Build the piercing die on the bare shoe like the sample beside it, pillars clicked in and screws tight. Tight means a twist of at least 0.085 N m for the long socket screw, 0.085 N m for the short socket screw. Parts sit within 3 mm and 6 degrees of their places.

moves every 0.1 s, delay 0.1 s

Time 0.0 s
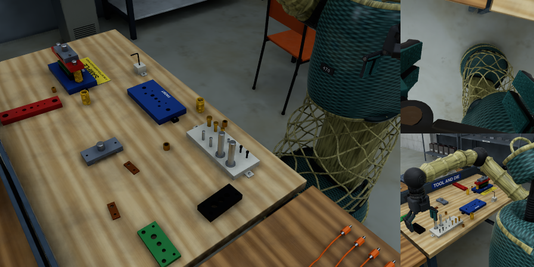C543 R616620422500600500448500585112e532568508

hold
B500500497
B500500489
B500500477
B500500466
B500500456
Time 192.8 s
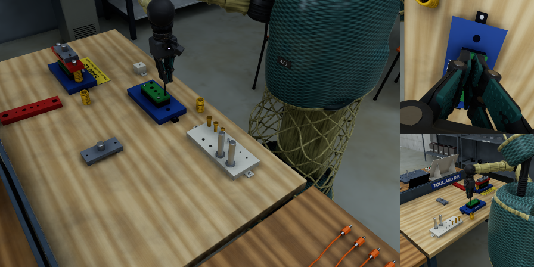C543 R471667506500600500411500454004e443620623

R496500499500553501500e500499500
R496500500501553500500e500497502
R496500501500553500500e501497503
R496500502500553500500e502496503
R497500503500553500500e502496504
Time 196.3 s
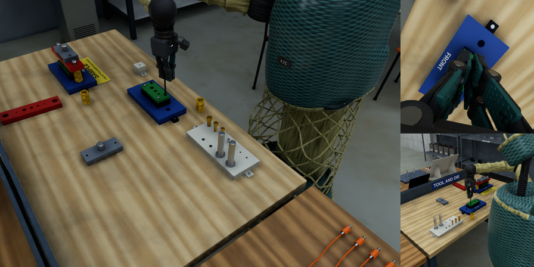C543 R473666508500600500452500412004e443621623

R501499505500449500500e501504506
R500500505500450500500e501505506
R499500504500450500500e501504506
R498500504500450500500e502502504
R498500503501450500500e500505504
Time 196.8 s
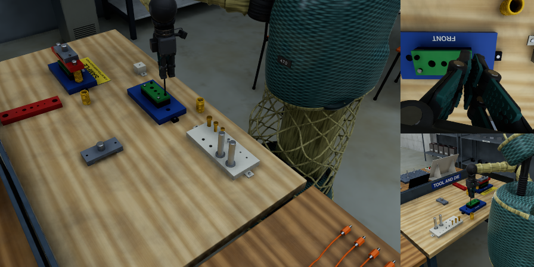C543 R473665510500600500543500410004e443623626

R497499502501450500500
R497501502500456500500
R498503501500475500500
R500504500500492500500
hold
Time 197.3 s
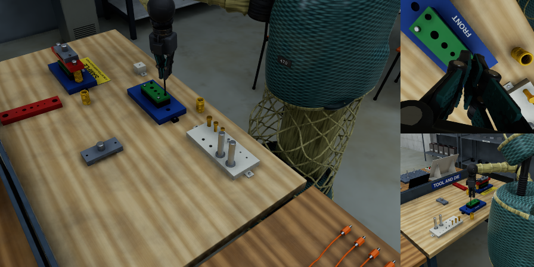C543 R471666512500600500594500466004e444624627

R501501500
hold
hold
R502500499500516499500e500501498
R503500498500534499500
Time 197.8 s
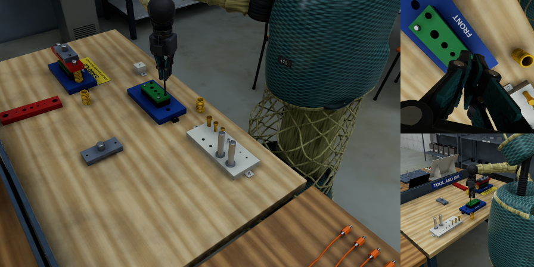C543 R471667511499600500594501467004e444624627

R504500497500544500500e499499497
R504500497500548500500e499499496
R503500496500549500500e499497495
R503500495500550500500e499495494
R502500495500550500500e499496494
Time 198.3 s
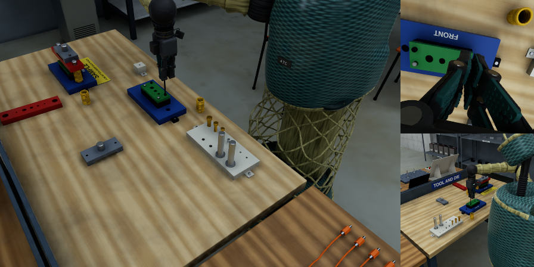C543 R472667510500600500543500410004e443623626

R501500495500551500500e499497495
R500500495500551500500e499497495
R499500496500550500500e499498497
R498500496500551500500e499497498
R498500496500552500500e499497498
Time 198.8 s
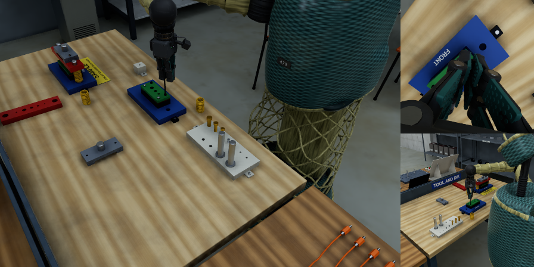C543 R472667507500600500452500412004e443621623

R497500497500552500500e500497498
R496500498500552500500
R496500499500552500500e501496499
R496500499500553500500e501497500
R496500500500553500500e501497501
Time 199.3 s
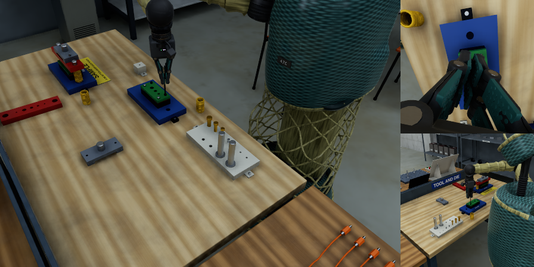C543 R470667506500600500400500491004e443619623

R496500501500554500500e501498502
R496500502500553500500e501499504
R497500503500552500500e502497503
R498500504500552500500
R499500505500553500500e502499506
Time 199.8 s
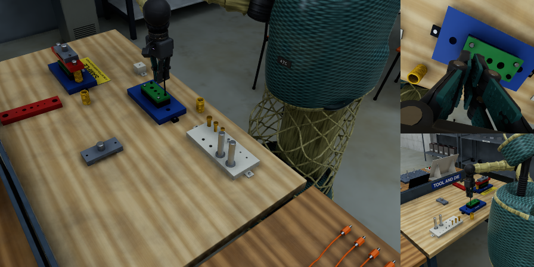C543 R468667507500600500439500579004e443618624

R499500505500553500500e502499505
R500500505500552499500e502499506
R501500504500551499500e502498504
R503500504501551500500e501497503
R503500504501551500500e501498504
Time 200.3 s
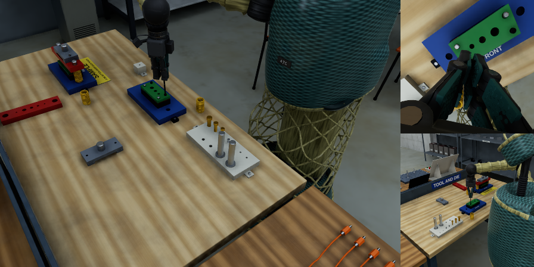C543 R467667510500600500531500595004e445617628

R503499503500542500500
R502497501500520500500
R500495499500494500500
R499496497500471499500
R498498496500456500500e498504497
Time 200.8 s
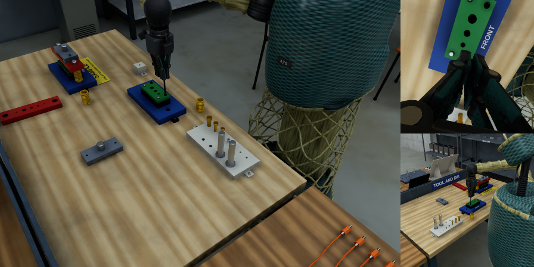C543 R468666511500600500573500568004e445615628

R498499496500451500500e498505494
R499500495501450500500e497504494
R501500495500449500500e498503494
R502500495500448500500e498502495
R502499495500448500500e498502494
